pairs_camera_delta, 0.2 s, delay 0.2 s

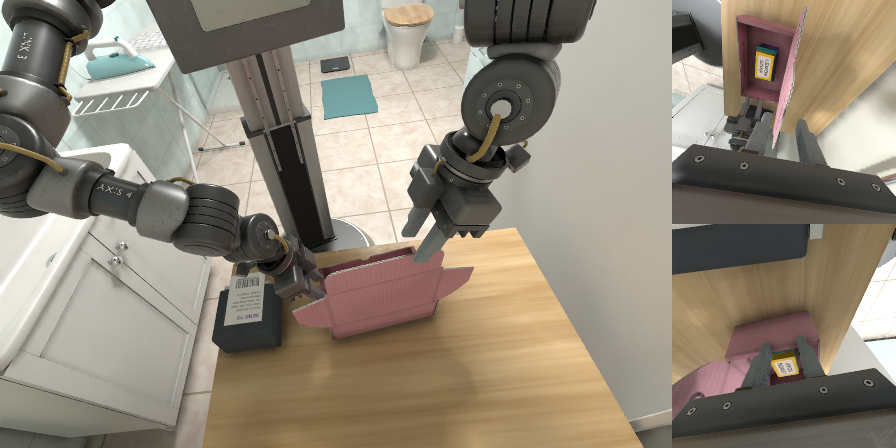R -37 128 641, 49 50 71, -20 -73 65, 36. L 111 24 429, -23 68 70, 20 74 -64, 34. Base. Camera 645, -12 -64 -76

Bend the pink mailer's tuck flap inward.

R: position x=+1 y=+5 z=+7 rotation rx=+0.1 ry=-0.4 rz=+0.6 grip=+1 | L: position x=+4 y=+21 z=+20 rotation rx=+0.7 ry=+0.4 rz=+0.3 grip=-21 | base forward=+0 left=+0 turn_left=+0.0
